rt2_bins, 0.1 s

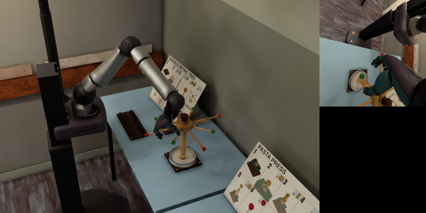R 405 -306 1041, 45 12 -88, -79 51 -34, 75, tips 15 2 124, 24 92 125, 7 91 125, -10 40 66, -21 39 59. Base. Camera -45 -1614 2115, 25 80 -55, 95 -30 0

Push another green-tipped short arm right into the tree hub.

0 118 137 135 128 129 142 56 128 128 128 128 128 128 128 128 128 128 128 128 128 128 128 128 128 128
